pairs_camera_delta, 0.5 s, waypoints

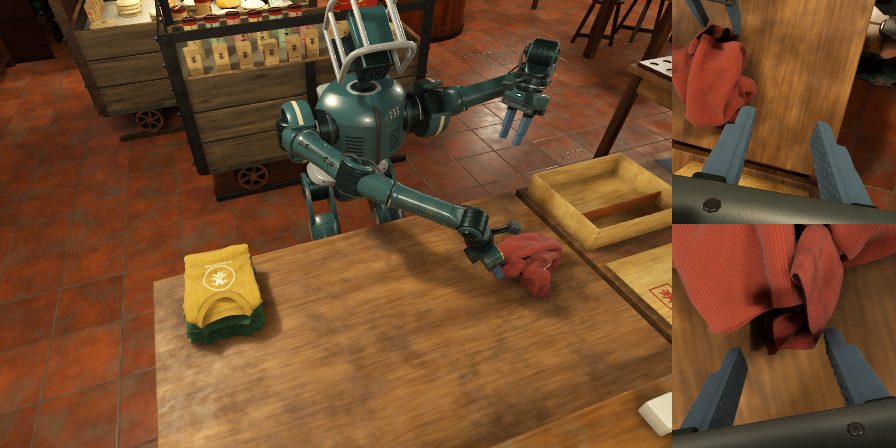R 417 110 1131, 47 53 71, 31 65 -69, 60. L 458 -228 1104, -17 87 47, -31 -50 81, 43. Base. Camera 1691, -2 -73 -68

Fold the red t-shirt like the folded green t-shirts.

R: position x=+7 y=+7 z=+8 rotation rx=-0.1 ry=+0.1 rz=+0.0 | L: position x=+0 y=+0 z=+0 | base forward=+0 left=+0 turn_left=+0.0
